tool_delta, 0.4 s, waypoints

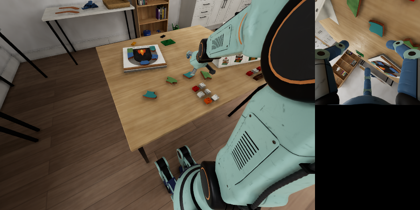R 225 370 570, 11 70 71, -96 26 -10, 94, tips 0 -55 146, 47 28 147, -47 27 146. Base. Head -26 54. Camera 522, 0 81 58, 100 0 0

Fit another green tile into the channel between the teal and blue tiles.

R510420564497548501501t500500500i500500500m499501500
